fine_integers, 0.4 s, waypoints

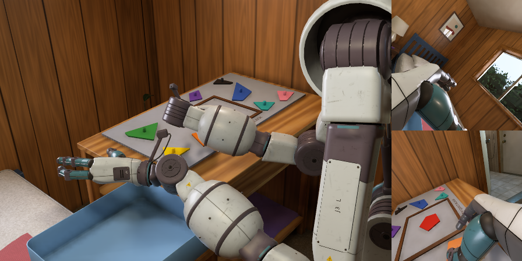R 628 -177 93, 53 -53 -66, -73 -68 -5, 28, tips 21 24 153, 22 92 155, 8 55 93. L 632 384 239, 95 -26 -18, -29 -94 -16, 119, tips 21 13 152, 30 -130 154, 6 -130 154. Base. Camera -173 1083 865, 48 -73 -48, -85 -53 -4
62834,-17742,9315,23996,-10745,11076,2850,2142,2413,15301,2175,9152,15454,841,5453,9310,63219,38449,23911,23073,-5081,19681,11900,2135,1350,15194,2994,-12958,15361,577,-13009,15449,0,0,0

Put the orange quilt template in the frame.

62775,-17637,8945,24049,-10736,11031,2842,2134,2447,15300,2156,9184,15455,836,5456,9322,63199,38523,23848,23072,-5076,19675,11900,2134,1348,15195,2993,-12954,15362,577,-13005,15450,-5,-1,0
